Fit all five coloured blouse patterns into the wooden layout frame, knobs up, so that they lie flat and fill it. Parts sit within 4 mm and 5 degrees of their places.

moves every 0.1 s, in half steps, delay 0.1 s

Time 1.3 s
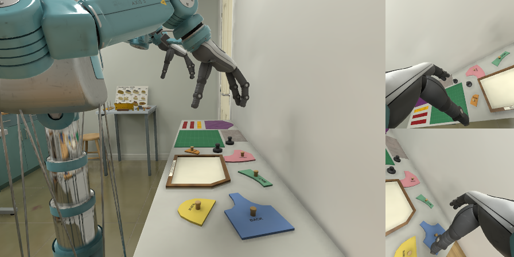C513 R516515381500600500594500533096t515488623i521606624m504606625e441486325 L486498469500600500406500467096t515512623i521394624m504394625e439453530

hold
B502499494
B505496479
B510492461
B513488448
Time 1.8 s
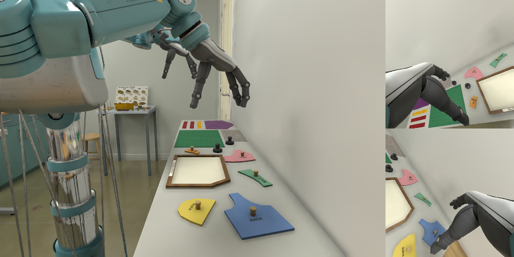C513 R515514372500600500596500527096t515488623i521606624m504606625e437486321 L491498462500600500404500473096t515512623i521394624m504394625e448453526

B515487444
B513489450
B509493464
B504497482
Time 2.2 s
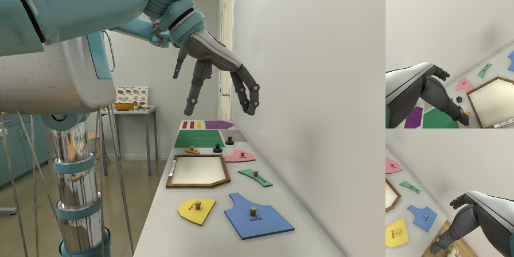C513 R512515351500600500599500513096t515488623i521606624m504606625e427486312 L502498443500600500401500487096t515512623i521394624m504394625e468453514

hold
hold
hold
hold
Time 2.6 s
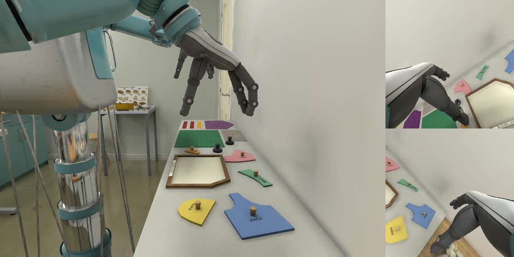C513 R511515351500600500599500512096t515488623i521606624m504606625e427486312 L502498443500600500401500488096t515512623i521394624m504394625e469453513

hold
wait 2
R500502500 L500502500
R500512500e501508499 L500512500e494536497
R500526500e501522496 L500526500e491570494
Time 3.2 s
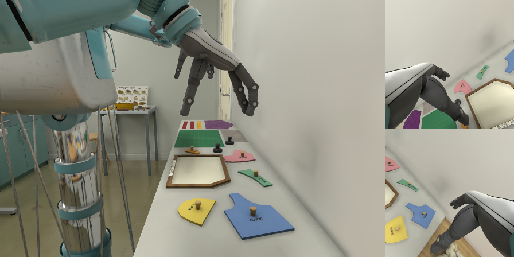C513 R511515351500600500599500512096t515488623i521606624m504606625e427486312 L502498443500600500401500488096t515512623i521394624m504394625e468456513

R500540500e501536496 L500540500e490590493
R500550500e500542497 L501550499e490594490
R500556500e499544499 L500556500e487594490
R500550500e500542497 L500550500e491582492
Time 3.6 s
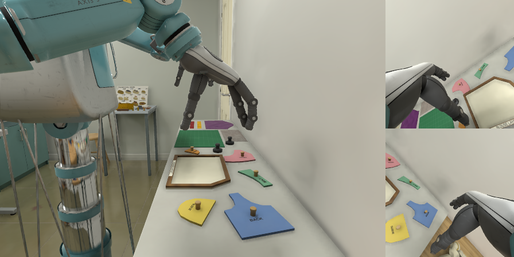C513 R511524351500600500599500512096t515488623i521606624m504606625e426495311 L502508443500600500401500488096t515512623i521394624m504394625e466475511

R500546500e501542499 L500546500e494576492
R500542500e503540497 L500544500e496572490
R500544500e503540497 L500544500e496572490
R500544500e503540497 L500544500e496570490
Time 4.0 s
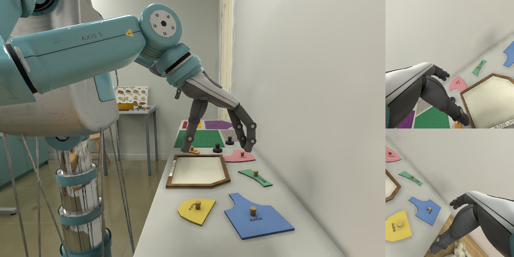C513 R511534351500600500599500512096t515488623i521606624m504606625e427503311 L502518443500600500401500488096t515512623i521394624m504394625e465491510

R500544500e501542499 L500546500e494572489
R500542500e501540499 L500544500e491574486
R500540500e503538497 L500540500e491574483
R500530500e506534494 L499530499e494570480
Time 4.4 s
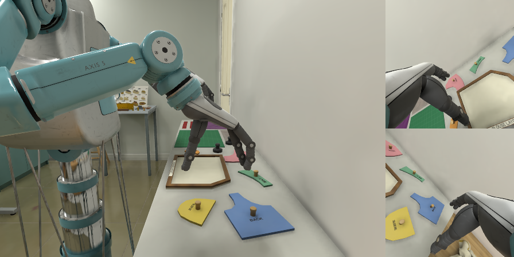C513 R511543351500600500599500512096t515488623i521606624m504606625e427512310 L502527443500600500401500488096t515512623i521394624m504394625e463506507

R500516500e506522494 Le494556477
L500504500
hold
hold
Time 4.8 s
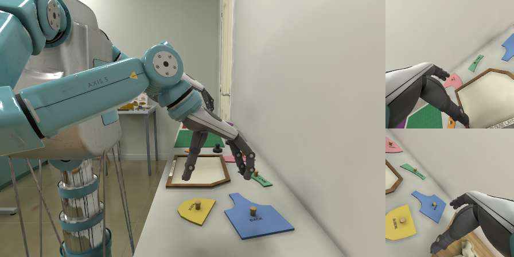C513 R511546351500600500599500512096t515488623i521606624m504606625e428514309 L502530443500600500401500488096t515512623i521394624m504394625e462514504

hold
hold
R509504514500504500500t500503501i500497501m500497500 L500506508500494500500t500497501i500503501m500503500
R517508531500510500500t500508501i500492501m500491500 L499512518500486500500t500492501i500508501m500509500e497500511
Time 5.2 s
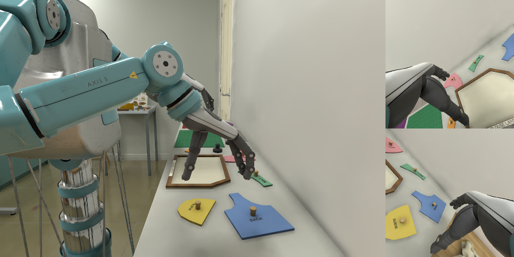C513 R512546351500600500599500512096t515488623i521606624m504606625e428515310 L502530443500600500401500487096t515512623i521394624m504394625e462514504

R527510547500514500500t500512501i500489501m500488500 L497522528500478500500t500489501i500511501m500512500e504484527
R533510558500516500500t500511500i500488500m500488500 L497528537500470500500t500489500i500512500m500512500e510468538
R536510561500516500500t500511500i500489500m500488500 L497534545500466500500t500489500i500511500m500512500e510462541
R534512562500518500500t500512500i500489500m500488500 L497534548500464500500t500488500i500511500m500512500e509464540
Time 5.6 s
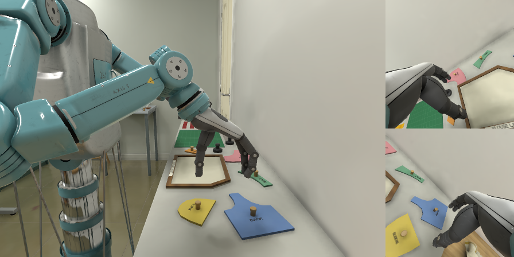C513 R518548361500600500600500502077t515501624i521592625m504593625e439523320 L501535450500600500405500470078t515500624i521408625m504407625e464509511

R534512562500518500500t500513500i500488500m500488500 L496534547500464500500t500487500i500512500m500512500e507466532
R534510562499516499500t500512500i500489500m500488500 L496534547499464501500t500488500i500511500m500512500e504470527
R536510561499516499500t500511500i500488500m500488500 L496534547499462501500t500489500i500512500m500512500e502476524
R534512559500518500500t500510500i500488500m500488500 L496534547500462500500t500490500i500512500m500512500e500482520
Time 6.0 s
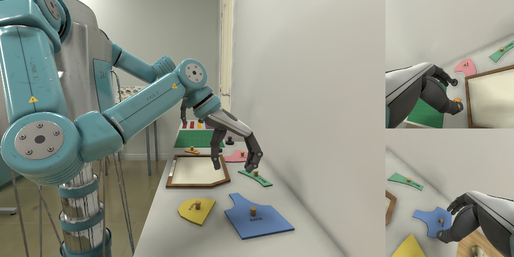C513 R525551374500600499599500489049t515515624i521578626m504578625e449528335 L501542460500600500416500446049t515486624i521422626m504422625e465502518

R534512559501518499500t500509500i500492500m500493500 L496534547500464500500t500491500i500508500m500507500e499486516
R533512561501518499500t500508500i500494500m500495500 L497534545500464500500t500491500i500506500m500505500e496492516
R534512562500518500500t500503500m500496500 L497534545501464501500t500498499i500504499e494496514
R536510561500516500500t500503500 L496534547501464501500t501487496i500512497m500507498e493500513
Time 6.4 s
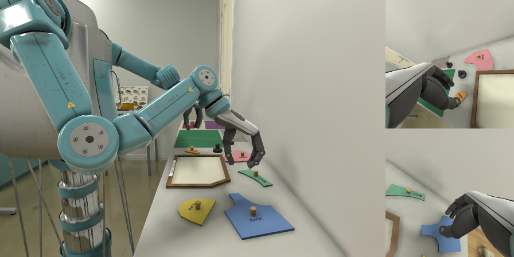C513 R533553386500600500597500476028t515525624i521568626m504569625e458530349 L500549469500600500433500425028t515475624i521432626m504431625e464500521

R536510561500516500500t500504499i500495499m500497499 L496534547500464500500t500498500i500501500m500502500e490504513
R533512561500518500500t500502500i500499500m500499500 L496536544500466500500t500492499i500504499m500502499e489506511
R534512562500518497500e536478558 L497542540500470500500t499505502i500495502m500498501e494500509
R536512561500518497500e540472554 L497548531500474500500t499503501i500497501e496502504
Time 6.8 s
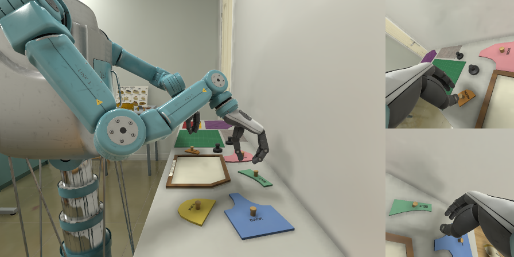C513 R541556399499600500593501464022t515528624i521565625m504566625e466527363 L500557479500600500454500411018t516469623i521437624m504435625e462501524

R536512558500516500500i500501500 L500542520500484500500
R534512559500516500500 L500532508
R530520555501516499500 L499518501
R524532547501514499500
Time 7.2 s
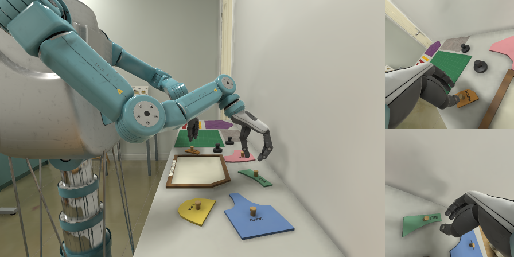C513 R548558411500600499588500452024t515527625i521566625m504566625e472521377 L500565483500600500463500407024t515472624i521434626m504434625e461503524

R514536528e511480531
R507530510e511486506
R503518500e506496494
hold
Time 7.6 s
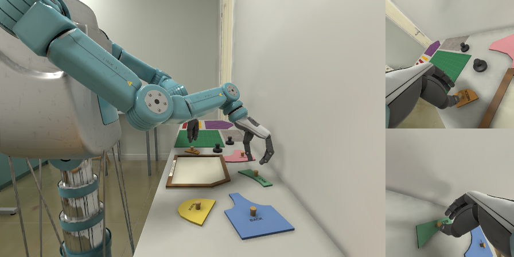C513 R551565416500600500585500448024t515527625i521566625m504566625e474518381 L500565483500600500463500407024t515472624i521434626m504434625e461503523

R500500500500500500500
R499500499
hold
hold
hold
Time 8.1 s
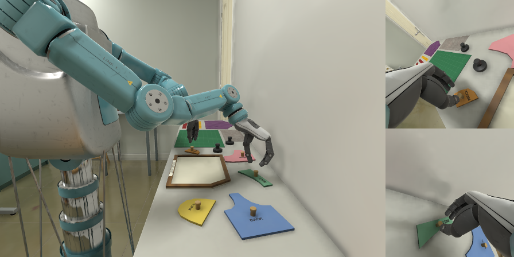C513 R551565416500600500585500448024t515527625i521566625m504566625e474518381 L500565482500600500463500407024t515472624i521434626m504434625e461503523

R500514500
R500528500
R499536501
R499532501
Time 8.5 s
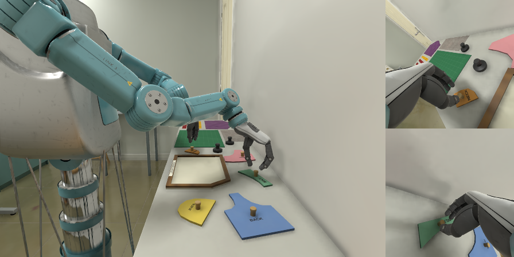C513 R551570416500600500585500448024t515527625i521566625m504566625e474519382 L500565483500600500463500407024t515472624i521434626m504434625e461503523

R500528500
R500520500e503496500
R500512500e506496497
hold
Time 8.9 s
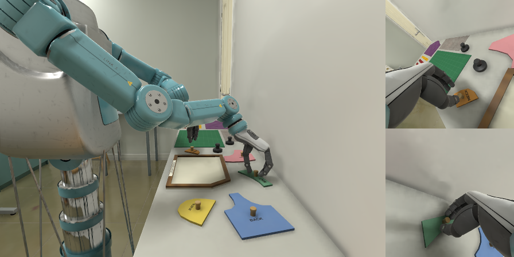C513 R551574416500600500585500448024t515527625i521566625m504566625e474518382 L500565483500600500463500407024t515472624i521434626m504434625e461503523

R500500500
hold
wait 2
Rt500506500i500495500m500495500
hold
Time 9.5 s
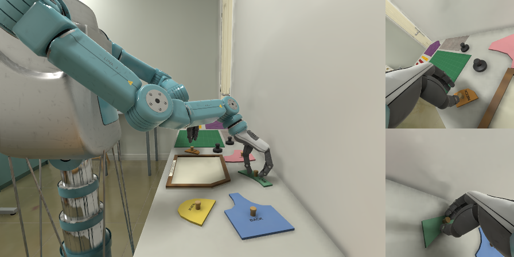C513 R551574416500600500585500448023t515527625i521566625m504566625e474518382 L500565483500600500463500407024t515472624i521434626m504434625e461503523

Ri500495500m500495500
Rt500505500i500494500m500495500
Rt500505500i500495500m500495500
Rt500505500i500494500m500494500
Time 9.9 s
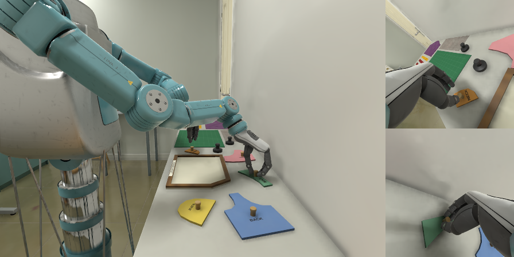C513 R551574416500600500585500448011t515534625i521560626m504559626e474518382 L500565483500600500463500407024t515472624i521434626m504434625e461503523

Rt500500499i500499500m500494500
Rt500504499i500496499m500499499
Rt500505498
hold
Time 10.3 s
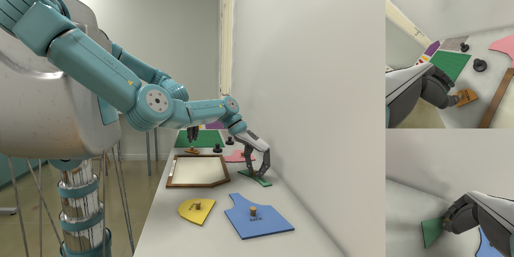C513 R551574416500600500585500448009t515533625i521557626m504556626e474518382 L500565483500600500463500407024t515472624i521434626m504434625e461503523

Ri500498499
hold
hold
R500480500
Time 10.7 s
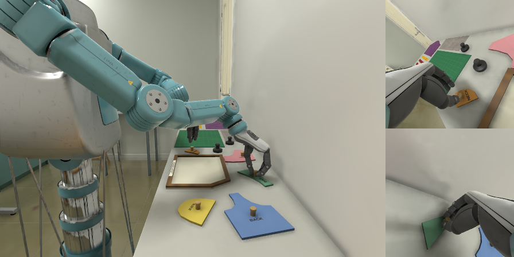C513 R551574416500600500585500448008t515535624i522558626m504558625e474518382 L500565483500600500463500407024t515472624i521434626m504434625e461503523

R499458501
R494438500500492500500
R487430499499482501500
R479448499499472501500
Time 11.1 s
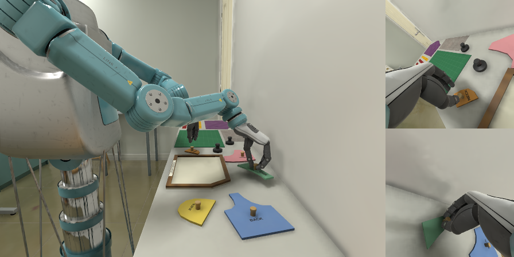C513 R550565416500600500588500452008t515535624i522558626m504558625e474519377 L500565483500600500463500407024t515472624i521434626m504434625e461503523

R473474499499466501500
R469492497499464501500
R467496499499462501500
R469500500499462501500
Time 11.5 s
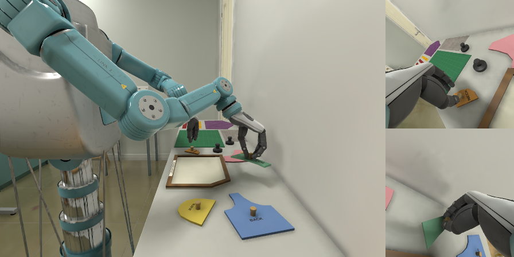C513 R544559416500600499597500474008t515535624i522558626m504558625e471523368 L500565483500600500463500407024t515472624i521434626m504434625e461503523

R470500499500462500500e491508452
R470500499500462500500e491504452
R469500497499464501500e490502456
R469502500499464501500t501504499i499497499e491502460
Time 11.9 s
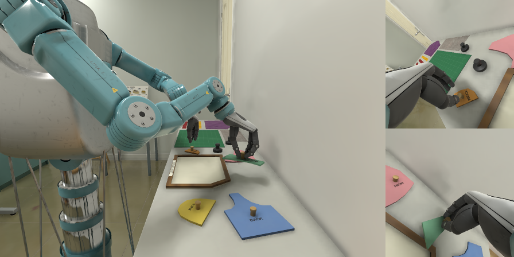C513 R538559416500600498600500502008t515535624i522558626m504558625e469524358 L500565483500600500463500407024t515472624i521434626m504434625e461503523

R470500499499462501500
R470500499499462501500
R470500499500462500500
R470500499500462500500
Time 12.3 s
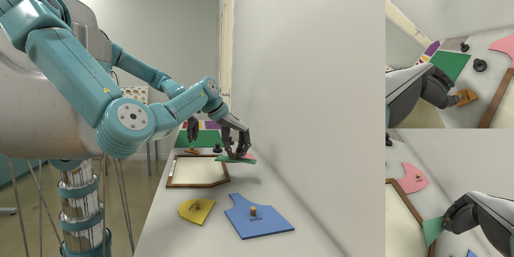C513 R532559416501600497596500529008t515535624i521558626m504558625e467524350 L500565482500600500463500407024t515472624i521434626m504434625e461503523

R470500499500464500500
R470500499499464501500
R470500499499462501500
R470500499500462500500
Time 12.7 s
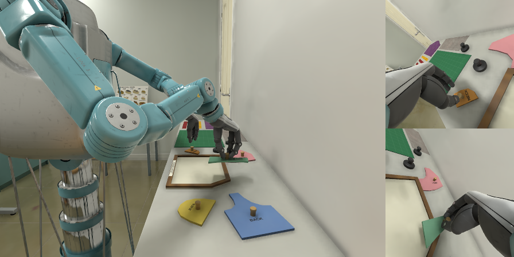C513 R525559416501600496584501554006t515536624i521556625m504558625e465522343 L500565483500600500463500407024t515472624i521434626m504434625e461503524

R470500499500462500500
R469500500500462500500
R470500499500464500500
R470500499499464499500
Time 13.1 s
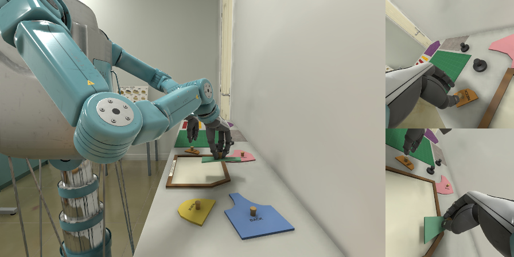C513 R519559416503600496566501575005t516537624i521555625m504558626e465520337 L500565483500600500463500407024t515472624i521434626m504434625e461503524

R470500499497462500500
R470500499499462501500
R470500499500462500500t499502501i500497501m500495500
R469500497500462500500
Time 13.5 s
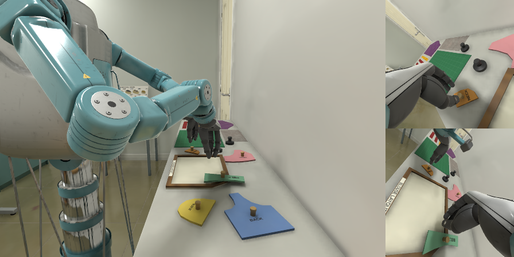C513 R513559416504600496543501590002t516538623i521555625m504557625e465517333 L500565483500600500463500407024t515472624i521434626m504434625e461503523

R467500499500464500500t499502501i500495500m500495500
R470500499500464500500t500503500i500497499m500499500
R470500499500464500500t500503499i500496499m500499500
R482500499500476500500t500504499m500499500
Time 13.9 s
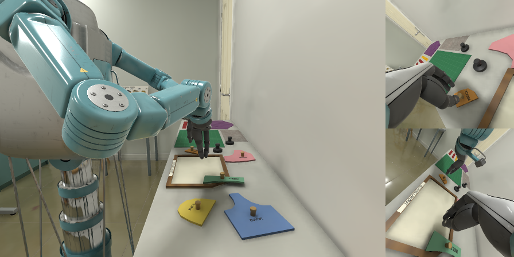C513 R506559416506600498518501598000t515540625i521552626m504552625e466515331 L500565483500600500463500407024t515472624i521434626m504434625e461503523

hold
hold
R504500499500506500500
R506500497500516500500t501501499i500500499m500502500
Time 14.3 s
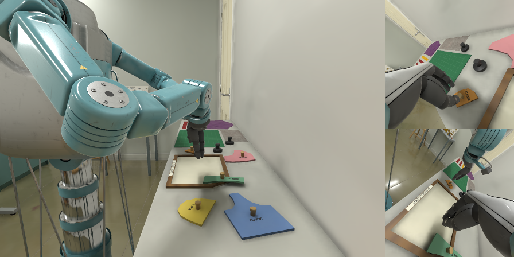C513 R505559416506600498511501599000t515541625i521551626m504551625e466514331 L500565483500600500463500407024t515472624i521434626m504434625e461503523

R510500496500526500500t500494500i500507500m500508500
R514500494501534501500t500488500i500513501m500514500
R516500493501538501500t500487500i500514500m500513500
R517500491500540500500
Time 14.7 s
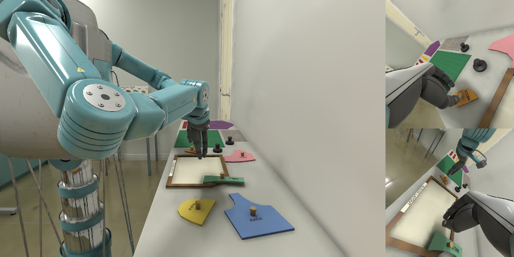C513 R507559415505600498530501595011t515534624i521560626m504561625e463516330 L500565483500600500463500407024t515472624i521434626m504434625e461503523

R518498493500538500500
R517498494501538501500
R516500493501540501500
R517500491500540500500
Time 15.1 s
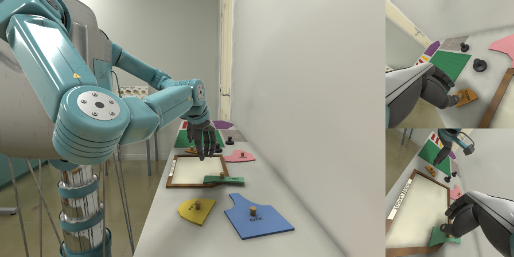C513 R510559413503600497556501583024t515527624i521566625m504566625e461519332 L500565483500600500463500407024t515472624i521434626m504434625e461503523

R518500493500538500500
R518500493501538501500
R516500493501538501500
R516500493500540500500
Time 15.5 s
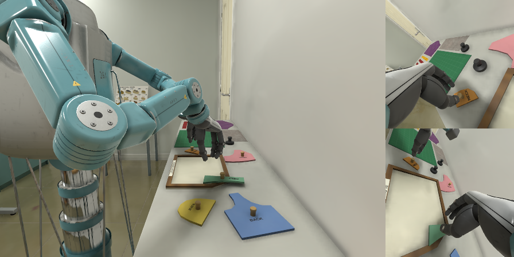C513 R514559411501600497577501564024t515527624i521566625m504566625e459522335 L500565483500600500463500407024t515472624i521434626m504434625e461503523

R517500491500540500500
R517500491500538500500
R516500493501538499500
R517500494501540499500
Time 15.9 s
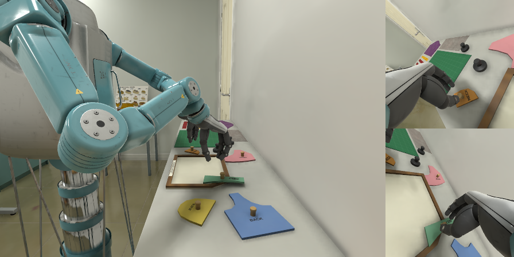C513 R517559409500600497592501539024t515527624i521566625m504566625e458526340 L500565483500600500463500407024t515472624i521434626m504434625e461503523

R517500494501538501500
R517500491501538501500
R516504490501536499500
R513508493501530499500
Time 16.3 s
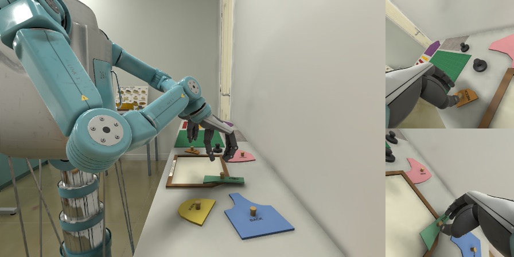C513 R521559408499600499599501512024t515527624i521566625m504566625e458529346 L500565483500600500463500407024t515472624i521434626m504434625e461503523

R508512497500522500500
R504516499500512500500
R503512500499506499500
hold
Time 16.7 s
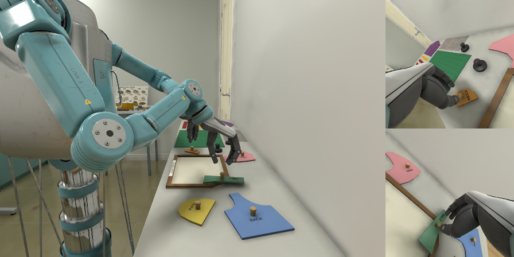C513 R522562407500600499600500498024t515527624i521566625m504566625e457530349 L500565483500600500463500407024t515472624i521434626m504434625e461503523

R500500500500500500500
hold
hold
hold
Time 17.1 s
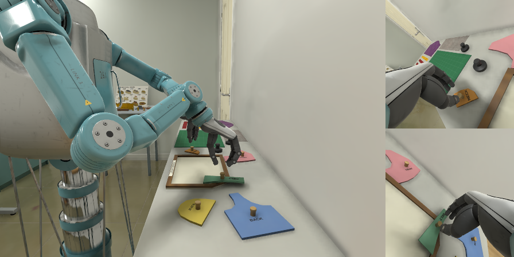C513 R522562407500600499600500497024t515527624i521566625m504566625e457530349 L500565483500600500463500407024t515472624i521434626m504434625e461503523

R500514500
R500530500e496502496
R500538500
R500536500
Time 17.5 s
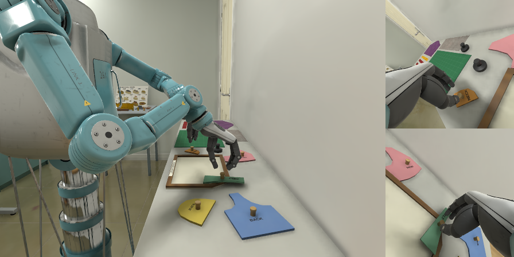C513 R523567407500600499600500497024t515527624i521566625m504566625e457530348 L500565483500600500463500407024t515472624i521434626m504434625e461503523

R500530500
R500522500
R500512500
hold
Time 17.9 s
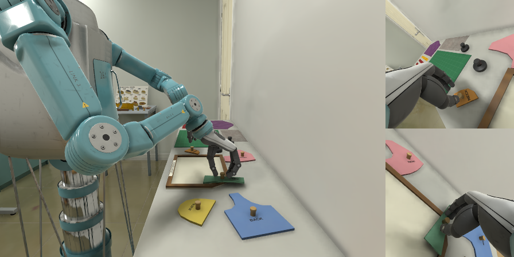C513 R523572407500600499600500497024t515527624i521566625m504566625e455531348 L500565483500600500463500407024t515472624i521434626m504434625e461503524

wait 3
Rt500505500i500495500m500495500
hold
Rt500505500i500495500m500495500
Rt500504500i500494500m500495500
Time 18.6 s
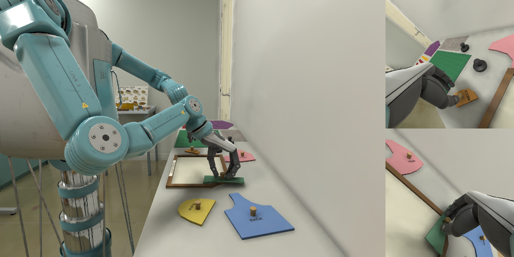C513 R522572407500600499600500497016t515531624i521562626m504562625e455531348 L500565483500600500463500407024t515472624i521434626m504434625e461503524

Rt500504500i500494500m500495500
Rt500504500i500494500m500495500
Rt500499500i500495500m500495500
Rt500502499i500497499m500499499
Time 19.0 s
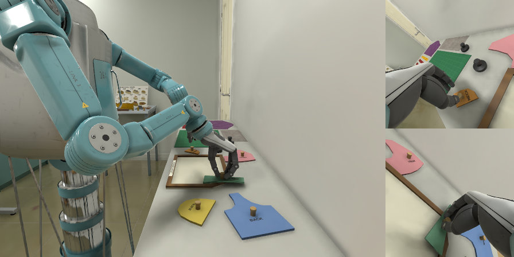C513 R522572407500600499600500497009t515533625i521557626m504557626e455531348 L500565483500600500463500407024t515472624i521434626m504434625e461503524

Rt500504499
hold
hold
hold
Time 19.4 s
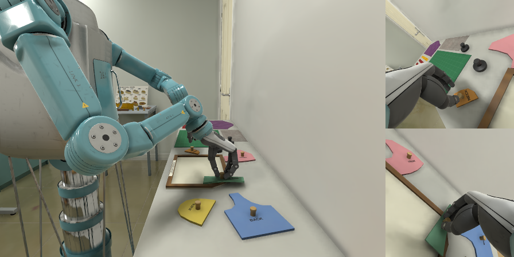C513 R522572407500600499600500497008t515534625i521557626m504557625e455531348 L500565483500600500463500407024t515472624i521434626m504434625e461503524

R500480500
R497460500500498500500
R492446503500488500500
R484444504499476499500
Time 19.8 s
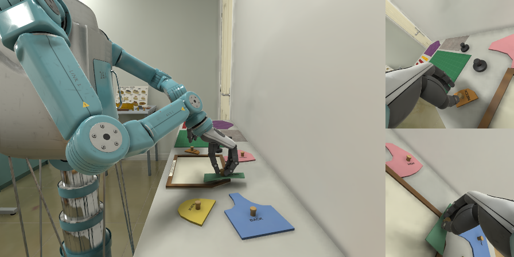C513 R522566407500600499600500499008t515534625i521557626m504557625e457530347 L500565483500600500463500407024t515472624i521434626m504434625e461503524

R477458506497468500500
R473480507497464500500
R472494509500462500500
R472498506500462500500
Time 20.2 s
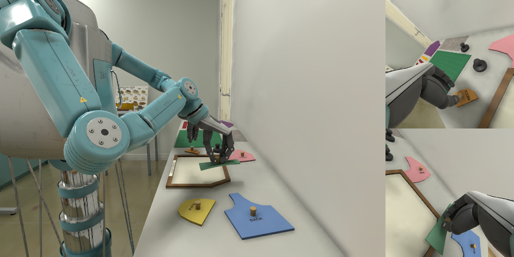C513 R517559408501600497597500522008t515534625i521557626m504557625e457528341 L500565483500600500463500407024t515472624i521434626m504434625e461503524

R472500506499462501500e501482465
R472502506497462500500
R473500507499462499500
R472500506500462500500
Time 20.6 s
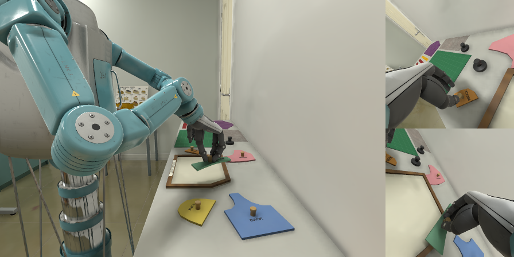C513 R511559410502600497587500548008t515534625i521557626m504557625e457524335 L500565483500600500463500407024t515472624i521434626m504434625e461503524

R472500506500462500500
R472500506500462500500
R473500507500462500500
R475500506499462499500
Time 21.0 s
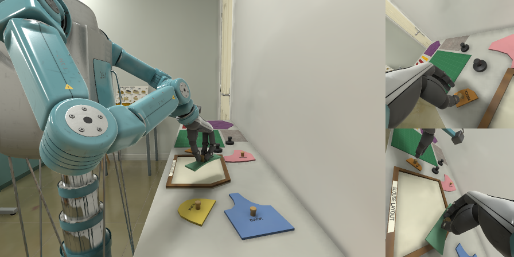C513 R505559411503600497571500571008t515534625i521557626m504557625e457521330 L500565483500600500463500407024t515472624i521434626m504434625e461503523

R472500506499462499500
R472500506500464500500
R472500506501464499500
R472500506501462499500
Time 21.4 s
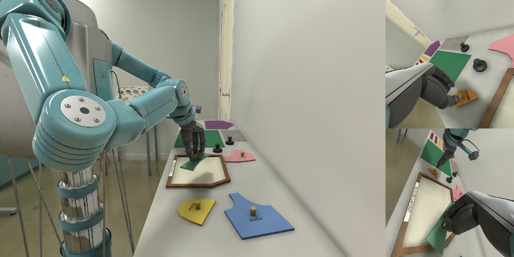C513 R500559413505600498549500587008t515534625i521557626m504557625e458518326 L500565483500600500463500407024t515472624i521434626m504434625e461503523

R473500507500462500500
R475500506500462500500
R472500506500462500500
R472502506501462499500
